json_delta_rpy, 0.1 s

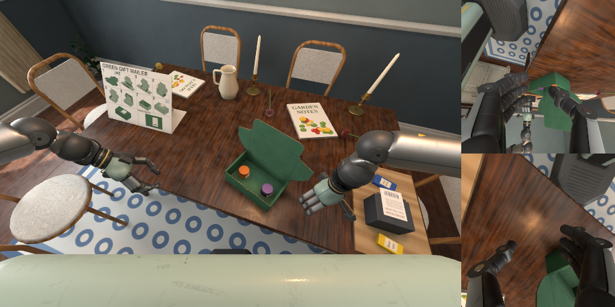R 340 -312 879, 0 0 -100, -34 94 0, 73, tips 0 -46 145, 23 44 147, 0 44 146, -23 45 147. L 400 268 951, -2 -64 -77, 100 -2 -1, 34, tips 0 27 145, 23 -24 146, 0 -25 147, -23 -25 147. Base. Head 0 55. Camera 126 0 1498, 57 0 -82, 0 -100 0

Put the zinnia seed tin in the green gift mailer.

{"right": {"position": {"x": 3.2, "y": -9.5, "z": -0.5}, "rotation": {"roll": 0.2, "pitch": 0.1, "yaw": -3.7}}}
